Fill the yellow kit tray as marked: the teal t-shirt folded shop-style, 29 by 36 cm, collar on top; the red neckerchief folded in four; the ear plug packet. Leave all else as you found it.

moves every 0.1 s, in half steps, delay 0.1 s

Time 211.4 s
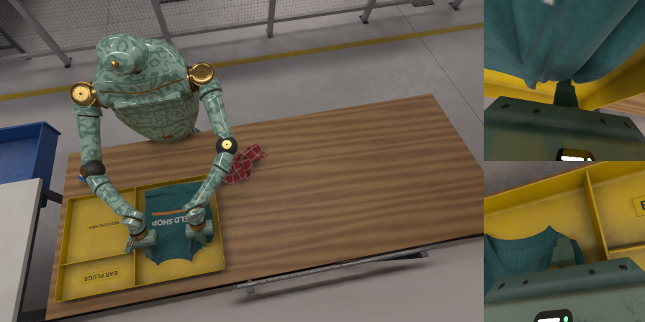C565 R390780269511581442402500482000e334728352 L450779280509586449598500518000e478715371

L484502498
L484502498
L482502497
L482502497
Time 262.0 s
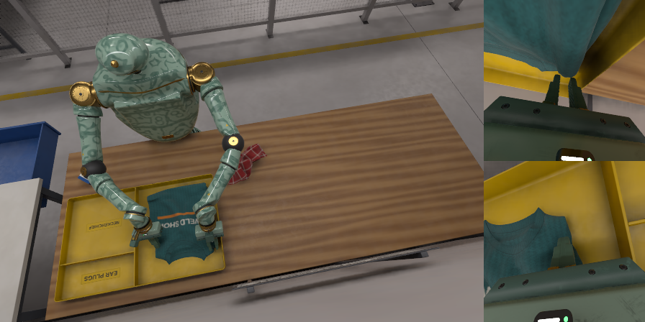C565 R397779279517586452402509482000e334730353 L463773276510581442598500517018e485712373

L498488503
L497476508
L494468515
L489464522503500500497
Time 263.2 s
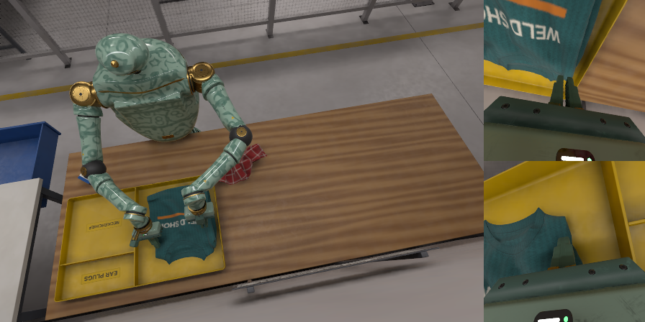C565 R397779279517586452402509482000e334730353 L453755300505595470598500517006e494700374

L492494524
L497496508504500501500
hold
hold
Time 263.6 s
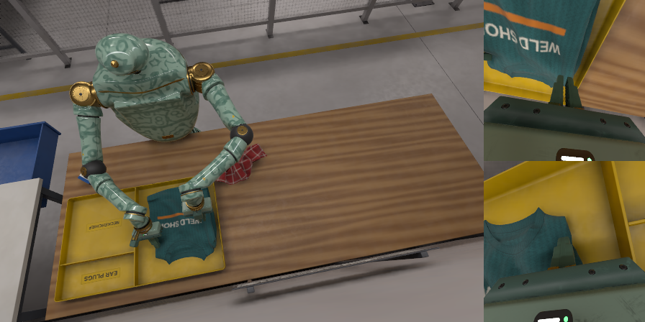C565 R397779279517586452402509482000e334730353 L451754303504597474598500517006e494699374

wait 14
R500500500
R499494502
R499488502
R499482502
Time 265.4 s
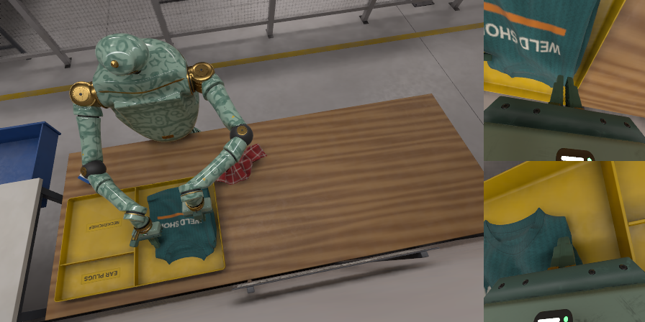C565 R397779279517586453402509482000e333730353 L451754303504597475598500517006e494699374

R496478505
R494470508
R492462511
R487456515
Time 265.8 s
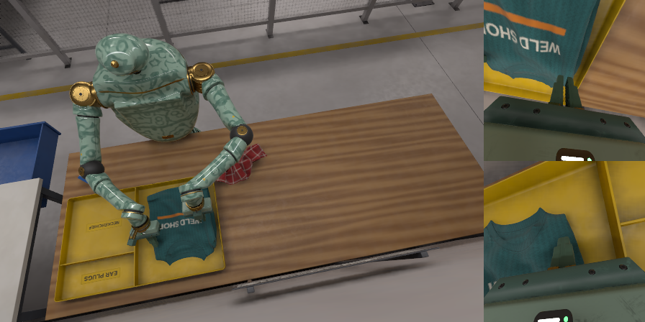C565 R396773280517586452402509482000e331729352 L451754303504597475598500517006e494699374

R485456521503500502500
R482458529512500507500
R477460538520498510507
R470460548525498510500
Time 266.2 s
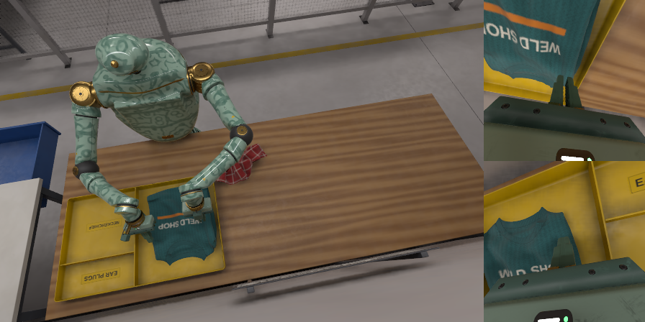C565 R392764286514589457402507483000e327726351 L451754303504597475598500517006e494699374

R466458557526498512500
R462458566526498512500
R459460569525500510504
R465468558520500510500
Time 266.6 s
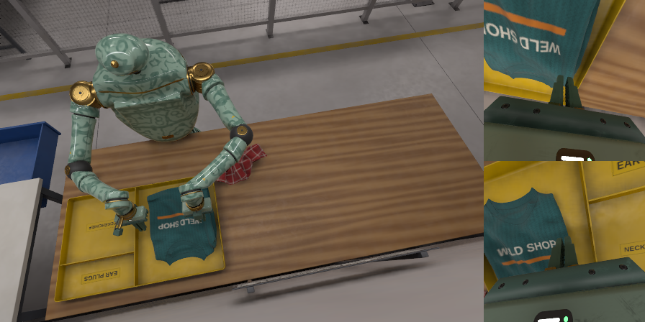C565 R384754298508596474402503482006e320720349 L451754303504597475598500517006e494699374

R474478543516500509500
R488488523
R497496508504500501500
hold
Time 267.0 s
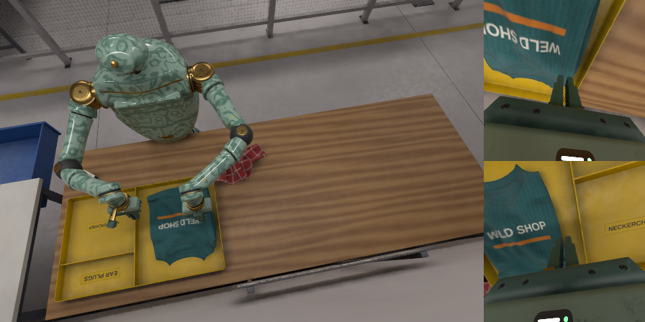C565 R380750306503598482402500483006e317716348 L452754303504597475598500517006e494699374

R499500502
hold
B500503500
B499507500
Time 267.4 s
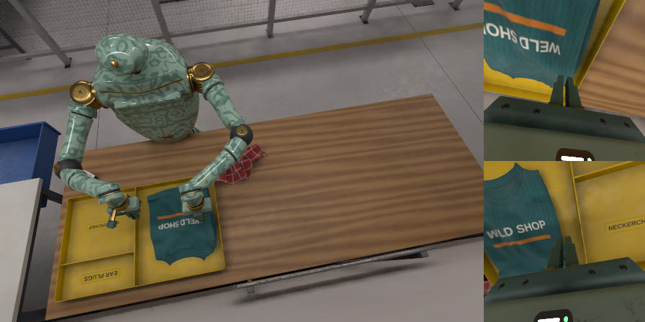C565 R380750306503599483402500482006e318716348 L452754303504597475598500517006e494699374

B498511500
B497515501
B496520500
B495525500
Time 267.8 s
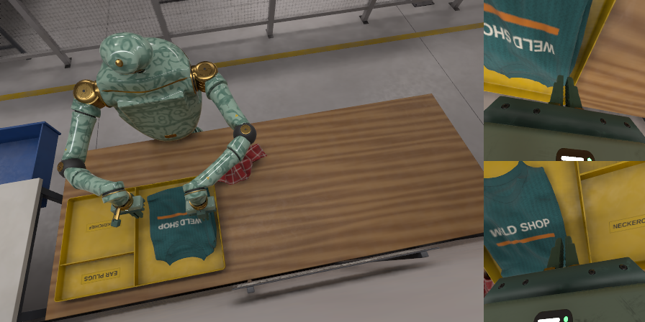C565 R385750308504599483402501482006e324716351 L457754305505597475598500518006e500699377

B494529500
B494532500
B493536500
B492540501
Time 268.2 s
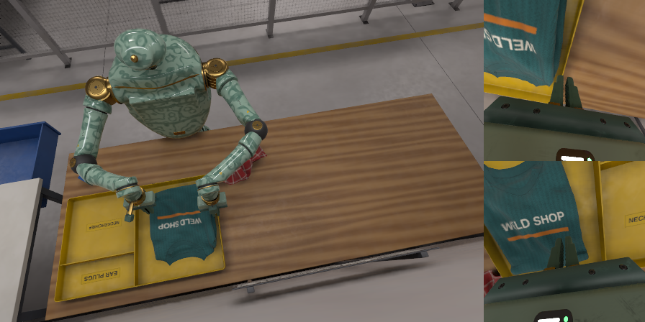C565 R398750313503599483402500482006e338716356 L470754310505597475598500518006e514699382

B491543501
B491546500
B490549500
B490551500
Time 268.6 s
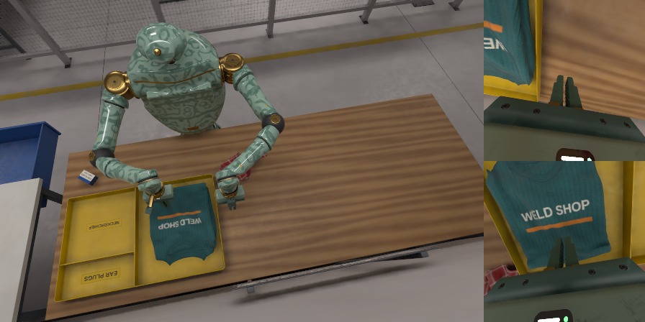C565 R417750320504599483402500482006e357716363 L488754318505597475598500518006e533699390

B490553501
B489556501
B488557500
B488558500
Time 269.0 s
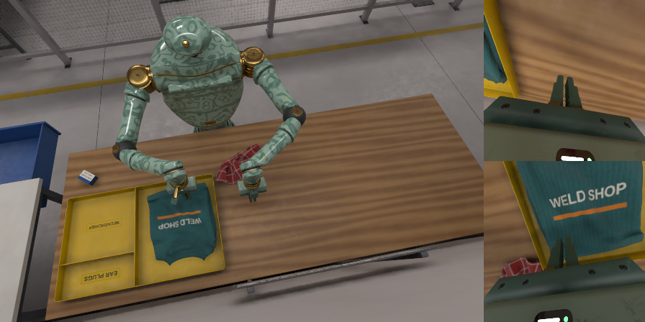C565 R440750329503599483402500482006e380716372 L512754327505597475598500518006e557699399

B488559501
B488560501
L502500501 B488560500
B488560500
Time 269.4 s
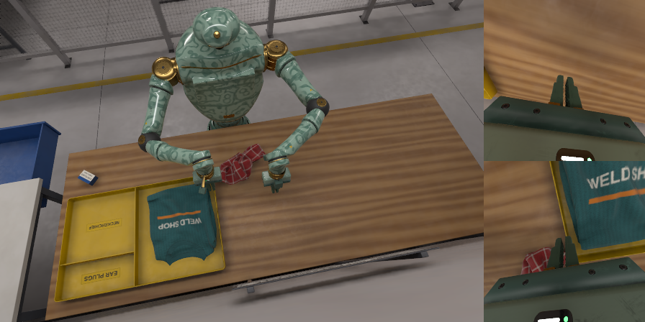C565 R465750339503599483402500482006e406716382 L537754337505597475598500518006e582699409

B488559500
B489558500
B489557501
B489556501
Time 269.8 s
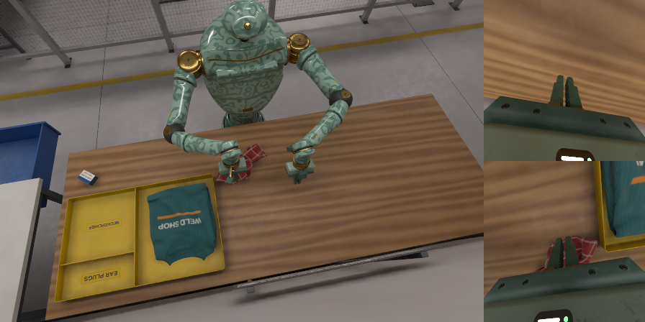C565 R490750348503599483402500482006e430716392 L562754346505597475598500518006e607699419

B489554500
B490552500
B490549500
B491546501
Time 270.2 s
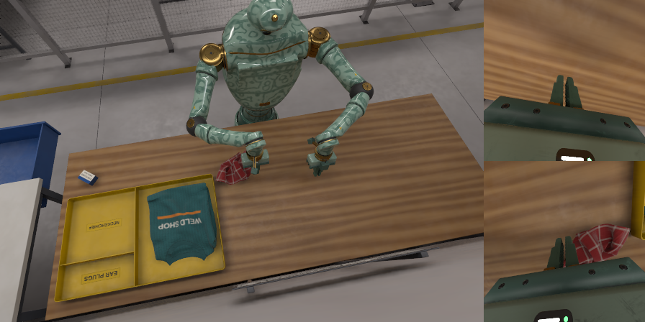C565 R513750357503599483402500482006e452716400 L584754355505597474598500518006e629699428

B491543501
B492540500
B493537500
B494533500
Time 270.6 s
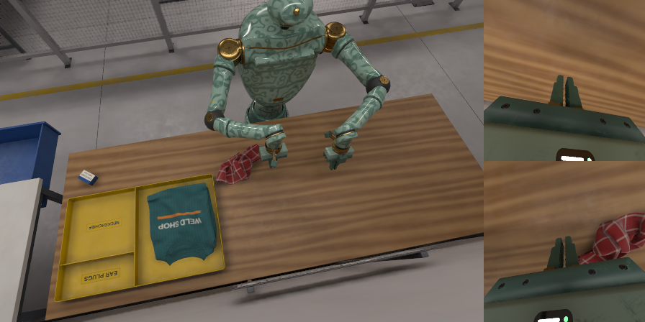C565 R531750365503599483402500482006e470716407 L602754363505597474598500518006e646699435

B494528500
B495524500
B496520500
B497516500
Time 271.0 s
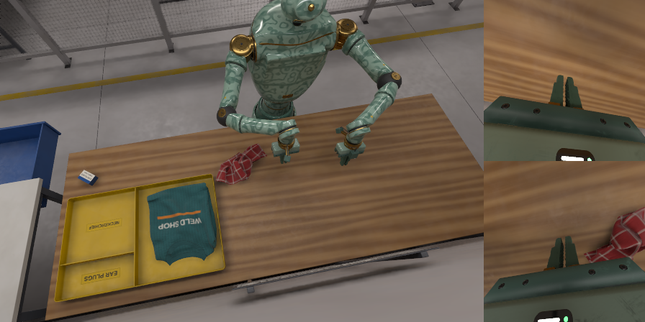C565 R542750369503599483402500482006e480716411 L614754367505597474598500518006e656699439

B498512501
B498507500
hold
hold
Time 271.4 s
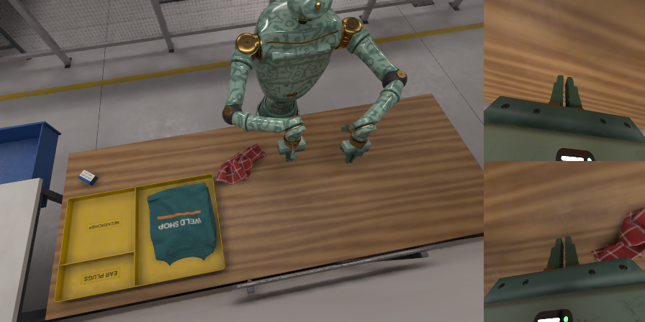C565 R547750371503599483402500482006e483716413 L618754369504597475598500518006e660699440

hold
hold
hold
hold
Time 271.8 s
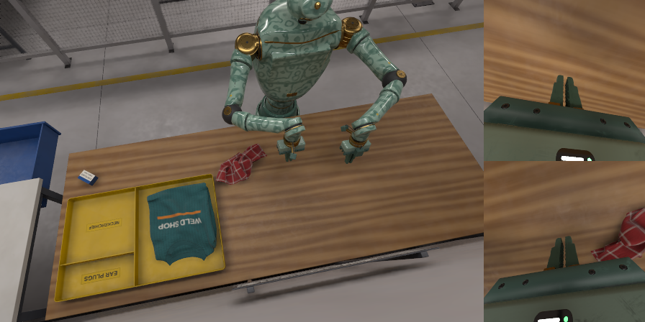C565 R546750371504599483402500482006e483716413 L618754369505597475598500518006e659699440

R499498502500502500500 L500498503500498500503
R498500506500508500500 L507496510499492502500
R496500512499516502504 L515490521496484505504
R495500516499526502500 L522486531497478508500
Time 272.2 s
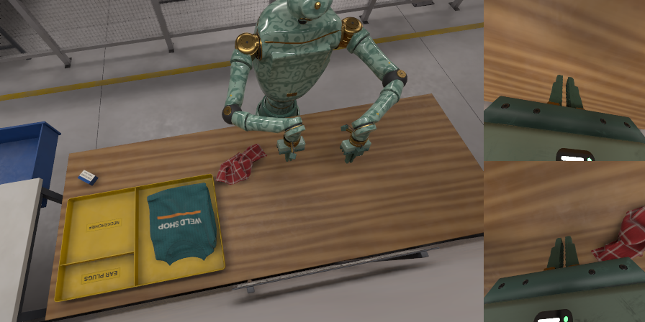C565 R546751371503599483401500486006e483715413 L619754370505596474597501523013e662698442

R494500518500532503500 L528484536496472509504
R491502519500532503500 L528486536496470509500
R491502519500532503505 L527486537497468508505
R491502519500534503500 L526484536497468508500
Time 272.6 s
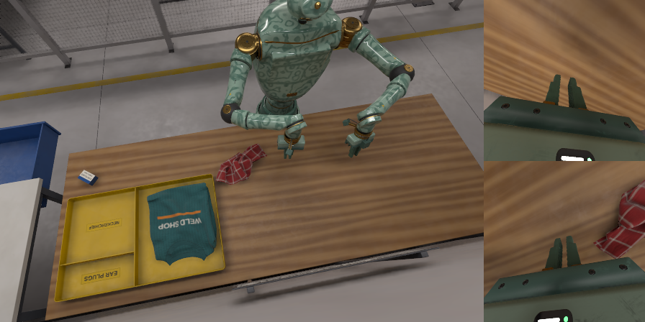C565 R544751375497598482400498509015e481712412 L625751378504596471590509543022e671696449

R493502520500534503503 L527484534496470509504
R493504520500532503500 L527486534496470509500
R494504518500532503500 L525486533496470509505
R493504517500534503500 L524486532496470509500
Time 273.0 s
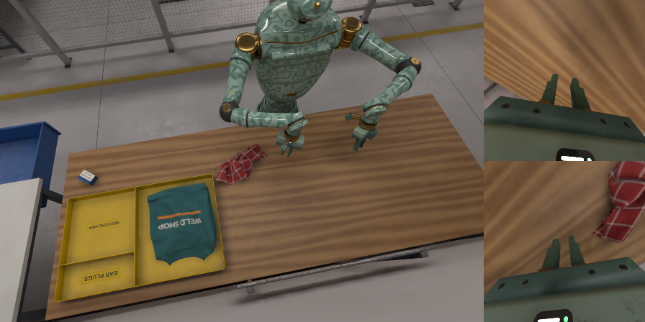C565 R543752379490598484406496534018e481708411 L631747385505595469576517562031e678694456

R493504517500534503505 L524484532496470509504
R493504517498532503500 L522484531496470509500
R493504517496532505500 L522486528496470512503
R492506514496530505500e505490496 L520486527494472515500
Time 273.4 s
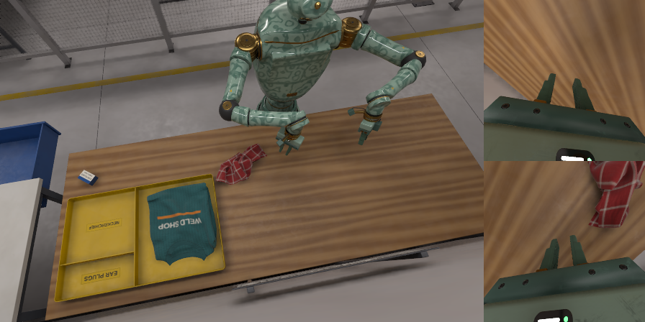C565 R541753383484598486418495557023e481704410 L636744392505594466558525577038e684692464

R492506514495530506503e507492498 L517486527491474519503
R491506516494530508500 L517486527493476520500
R492508514492528507500 L517486527493476520503
R494510515494528505500 L516486526491474519500
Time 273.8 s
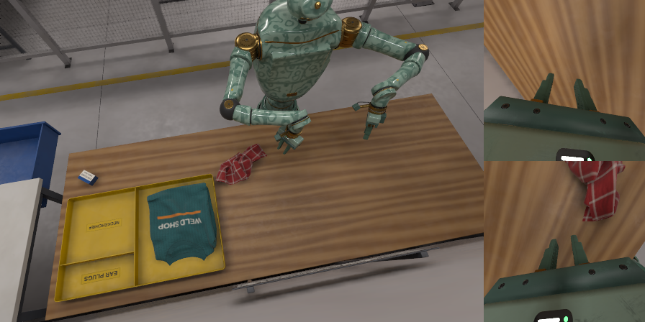C565 R540754386476596486433494574026e483701409 L640741398499592461538537585044e690692474

R492510514495530506503 L517486525491474519504
R491510513495530506500 L515486523493476520500
R492512514492528507500 L515486523493476520503
R493512512492528507500 L516488522491474519500
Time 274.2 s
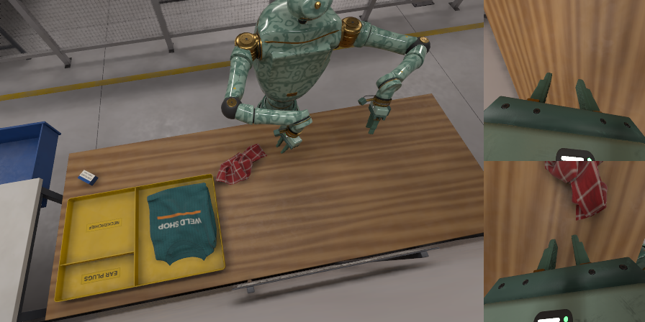C565 R538757389468594488452496588029e485698408 L643738403494589454514546588051e694692485

R493512512495530506503 L516488522490474520503
R492512511495530506500 L515486521490476520500
R492514514494528505500 L512486521493476520500
R495512511494522505500 L508490516495482514500
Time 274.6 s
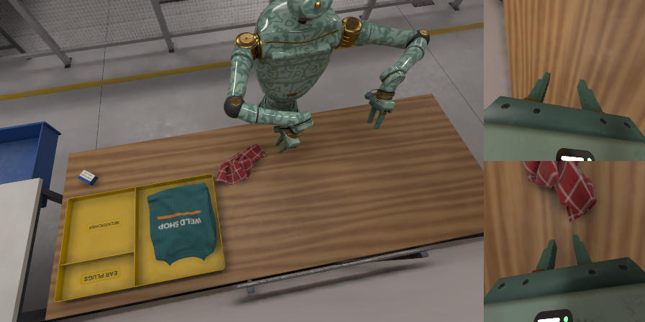C565 R537760391461592491473498596032e488696407 L647735408491584446490553584054e696691496

R495506506496514505500 L506492509496488509500
R498502503499508502500 L504496505498494506500
hold
L499498502500500500500
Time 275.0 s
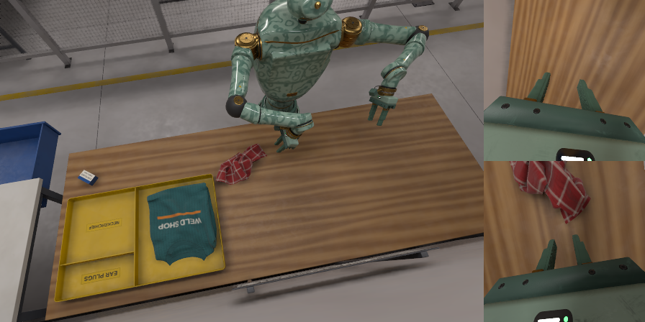C565 R536762392458591492483500598032e489695407 L648734410490582444479554582054e696691499

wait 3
R499500502
L497498500
hold
hold
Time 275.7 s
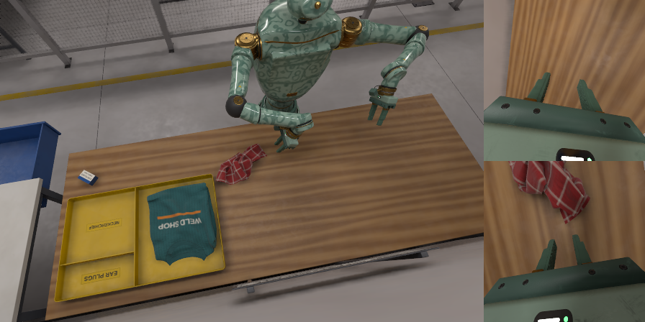C565 R536762393458591492483500598032e489695407 L648734410490582444479554582054e696691499

hold
R494502498499506494500
R488506496499512487500
R484508495500518483500
R484510495500522480500e453524513
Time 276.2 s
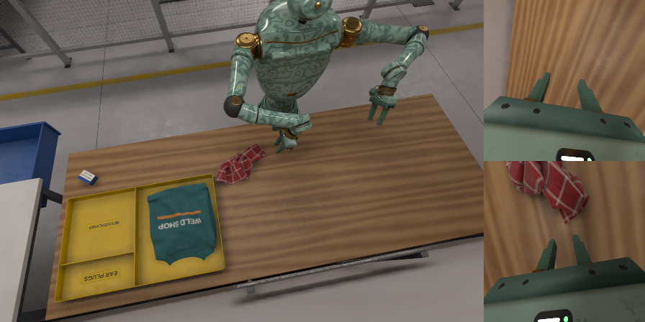C565 R534763392464593495489501599032e483697408 L648734410490582444479554582054e696691499

R485514497498522479500
R485514497498522479497
R485514497498522479500
R487518498498524479500
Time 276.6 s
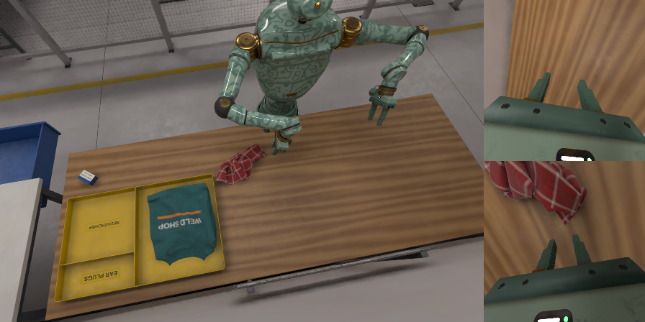C565 R531766391478598499507503600029e473703412 L648734410490582444479554582054e696691499

R488520496499524477500
R488518496499522477500
R490518497499520482500
R491522499499516484500
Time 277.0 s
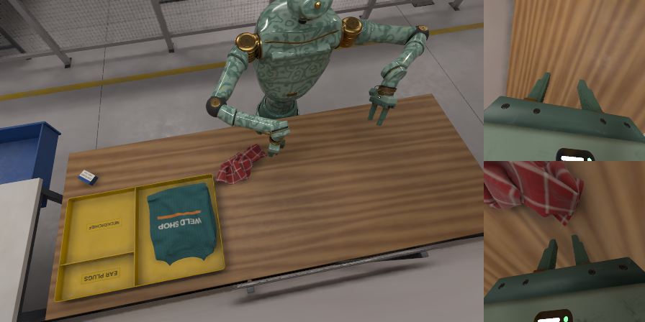C565 R528770390494600500524501597029e464707417 L648734410490582444479554582054e696691499

R490528500500510490500
R489530502
R489530505
R488528506
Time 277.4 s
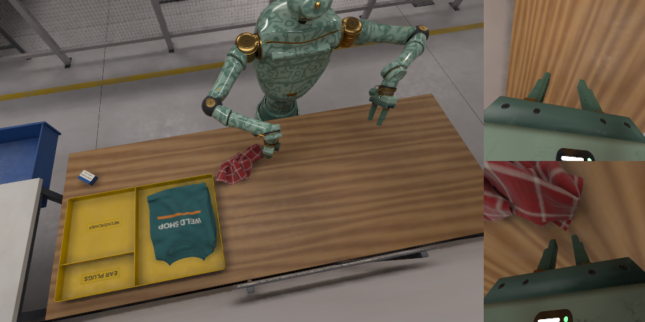C565 R526776390500600500530500595029e461711420 L648734410490582444479554582054e696691499

R485520507
R485510507
R484504505
R484502505
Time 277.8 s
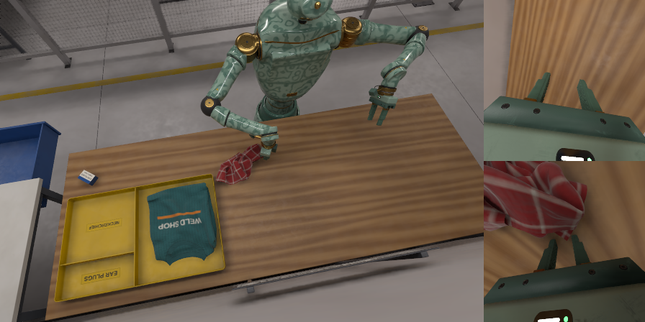C565 R523780392500600500530500595029e458712422 L648734410490582444479554582054e696691499

R485502507
R486500505
R490500503
R493500502500500500497
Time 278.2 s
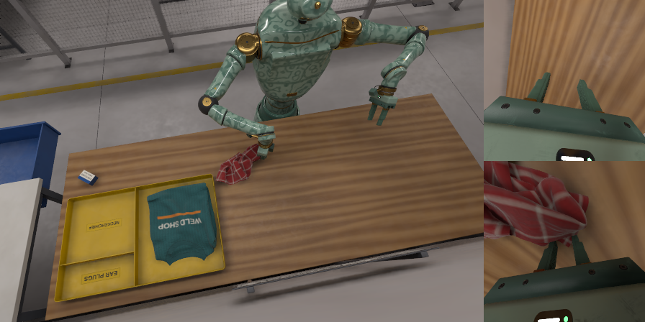C565 R519781392500600500530500595029e456712424 L648734410490582444479554582054e696691499

hold
hold
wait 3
R499500504500500500503
R498500506
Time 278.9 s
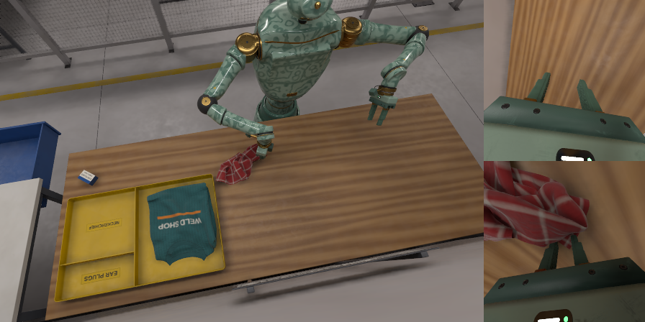C565 R519781393500600500530500595026e455712424 L648734410490582444479554582054e696691499

R499502504
R500504503500500500497
R499504502
R499504502
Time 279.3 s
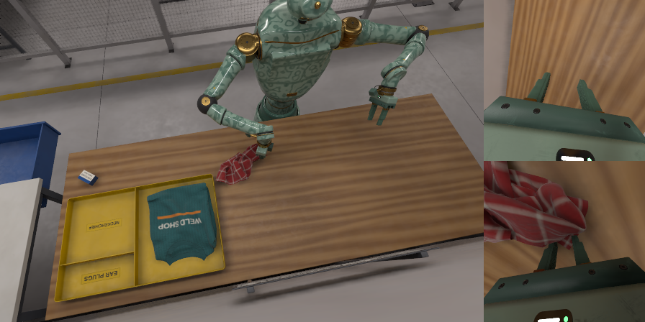C565 R519782393500600500530500595026e455713424 L648734410490582444479554582054e696691499

R499504502
R500504500
hold
R499504502
R499504502500500500503 L500500500
hold
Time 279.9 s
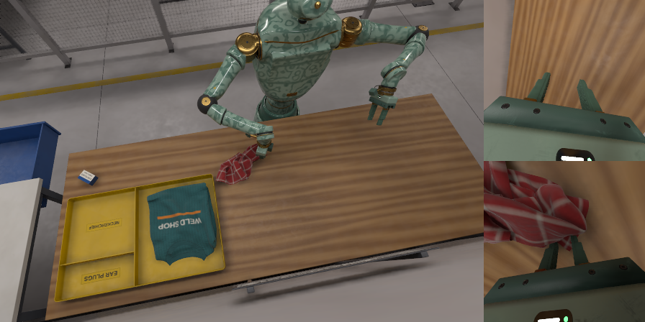C565 R519782393500600500530500595026e455713424 L648734410490582444479554582054e696691499

hold
R500504500500500500497
hold
R499504502
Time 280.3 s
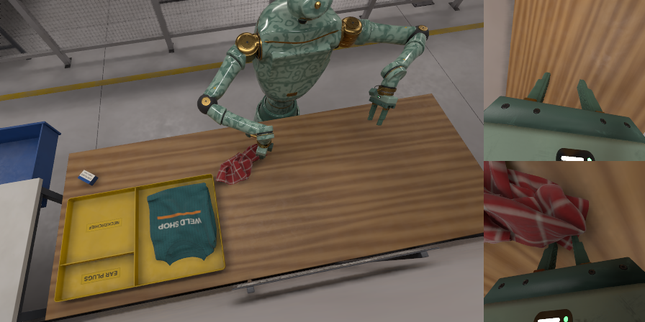C565 R519782393500600500530500595026e455713424 L648734410490582444479554582054e696691499

hold
hold
R500504503500500500497
R499504504500500500493
R501504506
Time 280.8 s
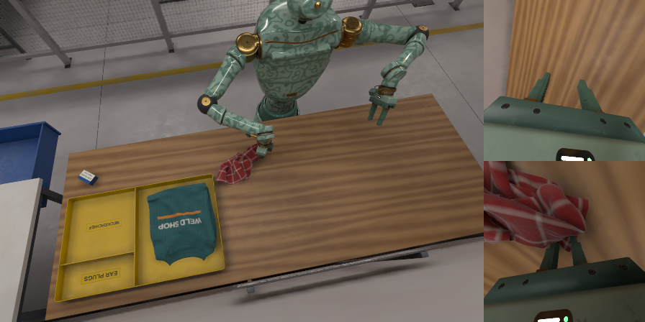C565 R519782394500600500530500595019e455713425 L648734410490582444479554582054e696691499

R501504506500500500497
R500504507
R500504507500500500497
R501504506
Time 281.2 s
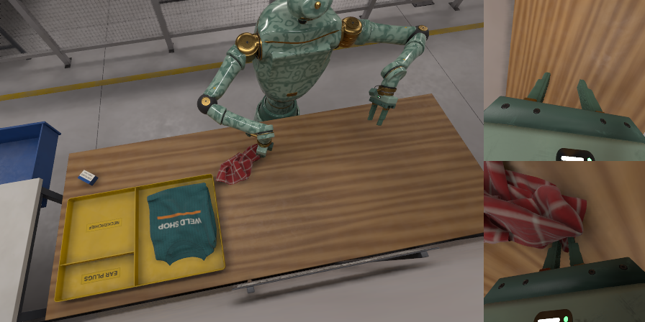C565 R519782395500600499530501595013e455713425 L648734410490582444479554582054e696691499

R501504506501500498497
R502504507
R501504506500500500497
R500504507
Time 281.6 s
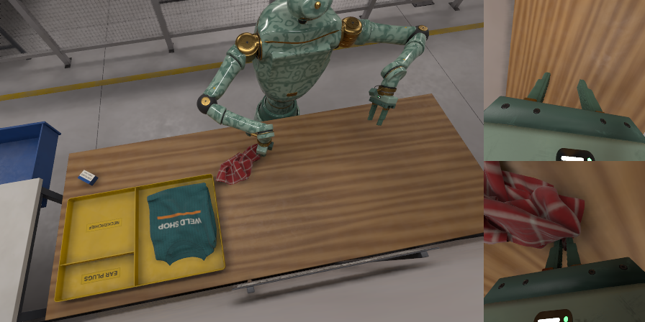C565 R519782395500600500530500595004e455713425 L648734410490582444479554582054e696691499

R500504507500500500495
R501504508
R502504507
R501504506
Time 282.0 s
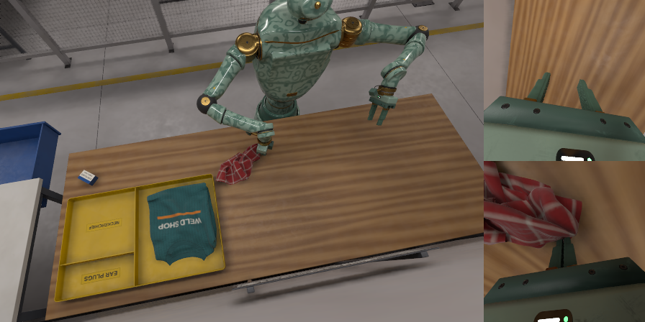C565 R519782396500600499530501595002e455713425 L648734410490582444479554582054e696691499

hold
hold
R504500501
R508498499
R515492496
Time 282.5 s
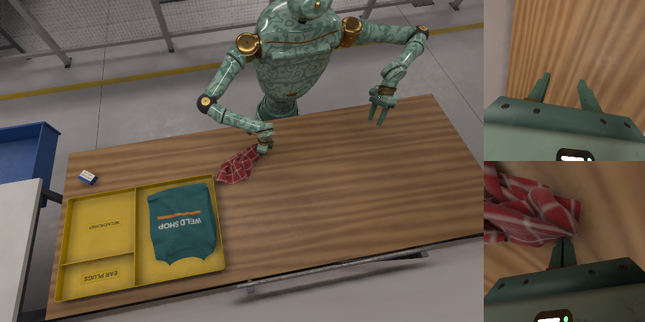C565 R520782396500600500530500595002e455713424 L648734410490582444479554582054e696691499

R522486494
R528484493500496500500
R533484492500494500500
R543484489500492500500
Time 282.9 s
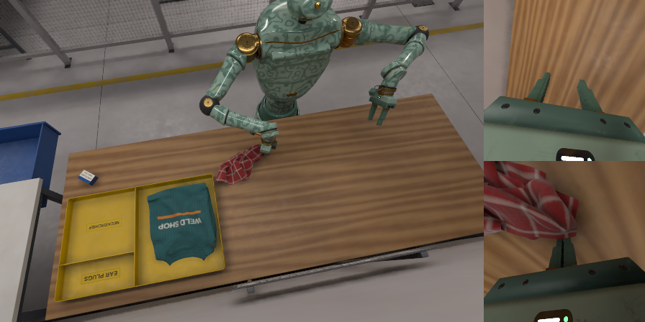C565 R525779395500600500528500596002e460712421 L648734410490582444479554582054e696691499

R551484488500490500500
R555482488500490500500
R556480491500490500500
R549474491496488499500
